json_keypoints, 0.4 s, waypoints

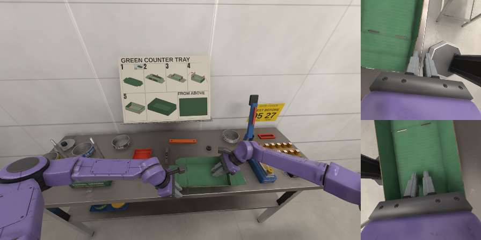R 511 -121 19, -9 56 -83, 99 17 0, 16. L 386 54 29, 8 -46 -88, -99 -17 0, 17. Base. Camera 132 12 628, 79 10 -60, 13 -99 0
{"right": {"points": [522.4, -187.6, 118.5, 493.5, -124.0, 19.2, 529.2, -117.9, 19.4]}, "left": {"points": [375.9, 109.3, 135.3, 367.6, 50.5, 29.4, 403.8, 56.7, 29.5]}, "base": [0.0, 0.0, 0.000]}

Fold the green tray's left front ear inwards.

{"right": {"points": [523.7, -187.4, 107.1, 494.8, -124.5, 7.3, 530.5, -118.5, 7.4]}, "left": {"points": [410.8, 99.5, 134.9, 386.7, 36.2, 29.9, 455.4, 47.9, 30.1]}, "base": [0.0, 0.0, -0.001]}
